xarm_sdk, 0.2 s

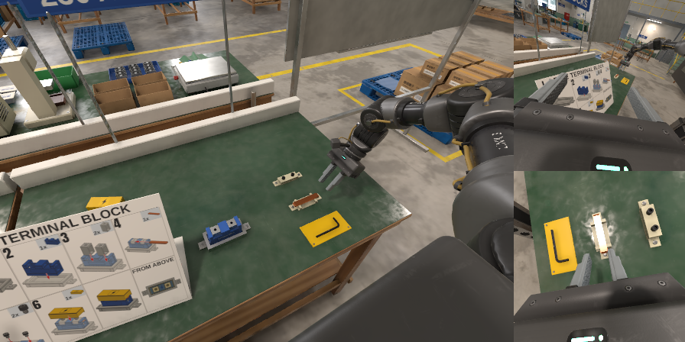R 482 -500 897, 3 56 -83, 100 -6 -1, 31. L 408 409 1172, 43 -90 -10, -90 -44 4, 110. Head -29 46. Camera 122 -39 1510, 61 -33 -72, -48 -88 0
right.set_servo_cartesian([482.1, -500.5, 897.3, -179.6, -34.4, 86.1])
right.set_gripper_position(237)
left.set_servo_cartesian([408.4, 408.7, 1171.7, 156.3, -83.8, -40.5])
left.set_gripper_position(850)
head.move(-28.6, 45.8)

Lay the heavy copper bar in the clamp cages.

right.set_servo_cartesian([490.2, -503.6, 884.7, -179.9, -34.9, 87.5])
left.set_servo_cartesian([407.7, 408.6, 1172.2, 156.6, -83.9, -41.0])
head.move(-28.5, 45.7)
